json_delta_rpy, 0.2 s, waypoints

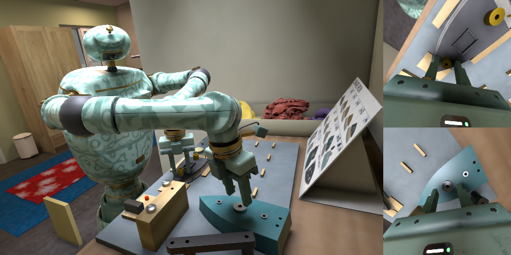R 681 -240 905, 8 15 -99, 87 -50 0, 44. L 441 -106 860, 0 -1 -100, 87 49 0, 37. Base. Camera 824 -659 1226, -48 82 -31, 88 46 -13

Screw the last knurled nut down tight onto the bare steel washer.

{"right": {"position": {"x": -0.3, "y": 0.1, "z": 0.1}}, "left": {"position": {"x": 0.3, "y": 0.7, "z": 1.0}, "rotation": {"roll": 0.0, "pitch": 0.5, "yaw": 51.8}}, "base": {"forward": -0.1, "left": 0.2, "turn_left": 0.0}}
